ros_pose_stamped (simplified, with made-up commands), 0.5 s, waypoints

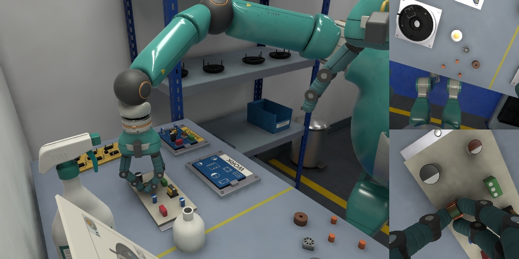R 527 -467 35, 0 -1 -100, -74 67 -1, 2, tips 0 -11 145, 12 11 147, -12 6 146. L 431 -85 282, 0 0 -100, 0 -100 0, 126, tips 0 75 145, 12 -74 147, -12 -74 147. Camera 828 -15 435, -65 -62 -44, -68 73 -3
right_pose: {position: {x: 0.5274, y: -0.4672, z: 0.0345}, orientation: {x: -0.407, y: 0.914, z: -0.004, w: 0.001}}
right_gripper: {position: 0.0019}
right_thumb: {thumb_x: 0.0000, thumb_y: -0.0106, thumb_z: 0.1451}
right_index: {index_x: 0.0115, index_y: 0.0113, index_z: 0.1470}
right_middle: {middle_x: -0.0115, middle_y: 0.0056, middle_z: 0.1458}
left_pose: {position: {x: 0.4313, y: -0.0845, z: 0.2817}, orientation: {x: 1.000, y: 0.000, z: 0.000, w: 0.000}}
left_gripper: {position: 0.1261}
left_thumb: {thumb_x: 0.0000, thumb_y: 0.0751, thumb_z: 0.1454}
left_index: {index_x: 0.0115, index_y: -0.0740, index_z: 0.1466}
left_middle: {middle_x: -0.0115, middle_y: -0.0740, middle_z: 0.1466}

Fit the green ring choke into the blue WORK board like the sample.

right_pose: {position: {x: 0.5273, y: -0.4672, z: 0.0518}, orientation: {x: -0.406, y: 0.914, z: -0.004, w: 0.001}}
right_gripper: {position: 0.0000}
right_thumb: {thumb_x: 0.0000, thumb_y: -0.0072, thumb_z: 0.1437}
right_index: {index_x: 0.0115, index_y: 0.0054, index_z: 0.1451}
right_middle: {middle_x: -0.0115, middle_y: 0.0054, middle_z: 0.1458}
